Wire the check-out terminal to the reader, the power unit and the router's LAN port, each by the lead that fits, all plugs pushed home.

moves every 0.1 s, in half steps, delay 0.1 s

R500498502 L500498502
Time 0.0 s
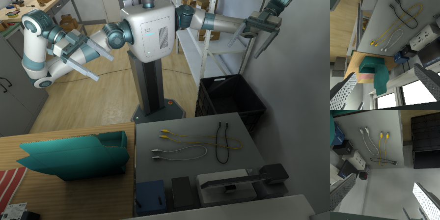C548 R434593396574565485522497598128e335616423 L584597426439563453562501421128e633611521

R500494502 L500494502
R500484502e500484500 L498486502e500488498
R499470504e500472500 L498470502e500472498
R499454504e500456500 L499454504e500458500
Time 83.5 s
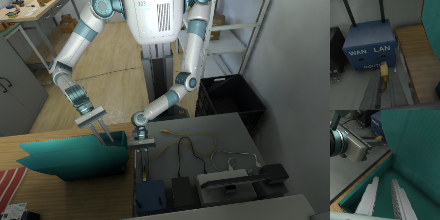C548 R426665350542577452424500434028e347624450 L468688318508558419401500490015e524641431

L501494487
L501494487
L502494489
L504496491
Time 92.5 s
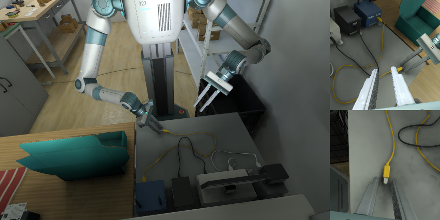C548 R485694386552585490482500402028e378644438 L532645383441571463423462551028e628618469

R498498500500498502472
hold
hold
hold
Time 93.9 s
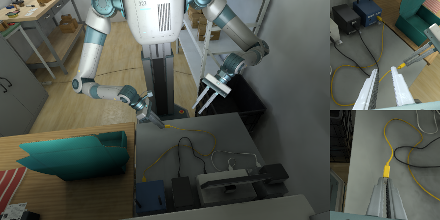C548 R489680383559580485496485401007e377641434 L531648382441571463423462551028e626620468

R530470485466472485500 L489514498
R530470485468470485500 L489514498500500500506
R530470485468470485500 L489516498
R530470485468472485500 L489516496
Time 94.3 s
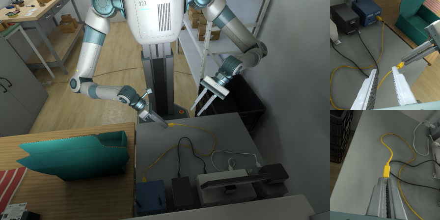C548 R495676381568571481511465407007e375639433 L529651381440571463423462552034e625622468

R530472485466472485500 L489516498
R528476488466472485500 L489514498
R528482488466470485500 L491514498
R528486488466470485500 L491514498
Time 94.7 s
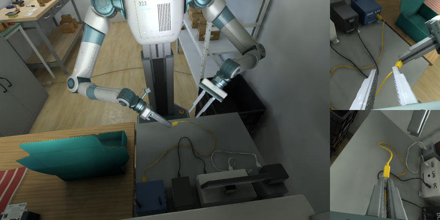C548 R500671378577561481522447418007e373637430 L527654381440571463423462552034e623624468

R530492487468470485500 L491512498
R528494490468472485500 L491512498
R528494488468472485500 L491512498
R526494488466472485500 L491512498
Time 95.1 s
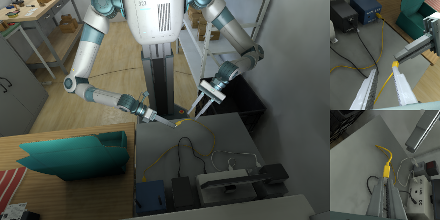C548 R505670375585551485530430435007e373633426 L526656380440571463423462552034e621626467

R526494488466472485500e516488470 L492510500
R526496490466472487500 L492508500
R526496490466472487500 L492508500498500500500
R527494492468472487500 L494508499
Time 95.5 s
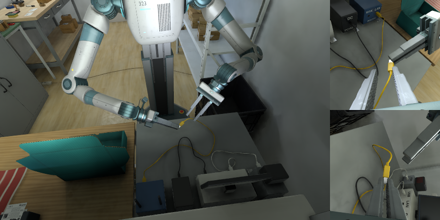C548 R510669373591540491533415458007e376631420 L525659379440571463423462552034e620627467

R523494493473476488500
R517494494477482489500 L498502500
R510496498484488493500
hold
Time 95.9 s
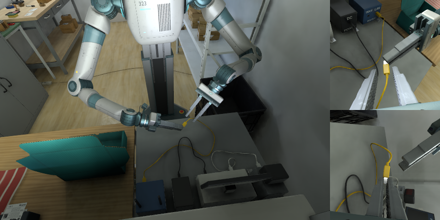C548 R514669371594533498532409475007e381635421 L524660379440571462423463552034e619628467

hold
hold
hold
L485518497
L474538493
